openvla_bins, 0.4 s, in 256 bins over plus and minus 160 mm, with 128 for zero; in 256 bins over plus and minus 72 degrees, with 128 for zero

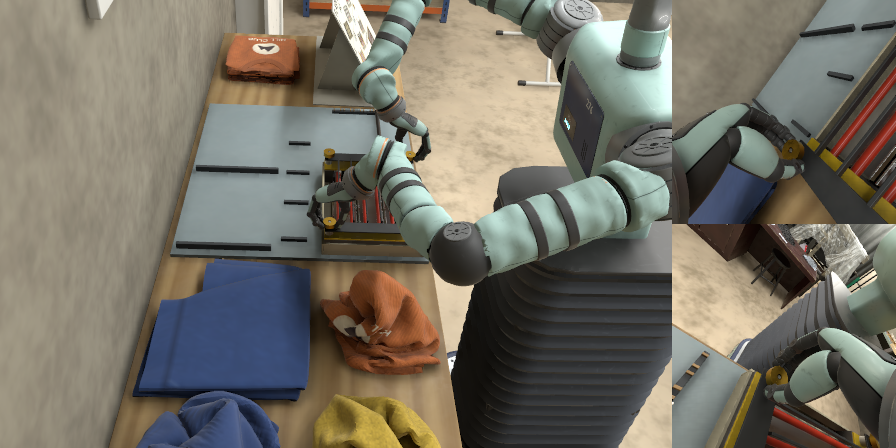R 168 -157 1484, -5 75 65, 98 16 -11, 21, tips 12 22 105, 20 55 106, 5 55 106. L -13 -2 1294, -4 75 66, 98 15 -11, 20, tips 13 -22 105, 20 -56 106, 6 -53 106. Base. Camera 927, 5 -75 -66

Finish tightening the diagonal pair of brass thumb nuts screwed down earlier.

128 128 128 127 137 136 7 130 145 122 127 117 125 127 123 125 128 128 129 128 137 136 6 130 112 123 127 135 126 127 132 125 128 128 128
